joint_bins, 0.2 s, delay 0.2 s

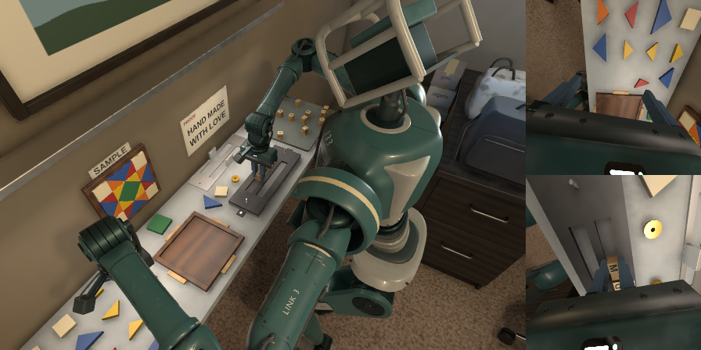R joints 96 20 -108 113 -92 73 2, 357 -26 37, 1 1 -100, 100 0 1, 17. L joints 92 95 -81 109 -87 101 -84, 335 484 164, 1 0 -100, 99 -16 1, 110. Torso joints 335. Base. Camera -19 585 802, 35 -59 -73, -87 -50 -1

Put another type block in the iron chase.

130 128 130 129 130 129 128 74 128 128 128 128 128 128 128 255 128 128 128 128
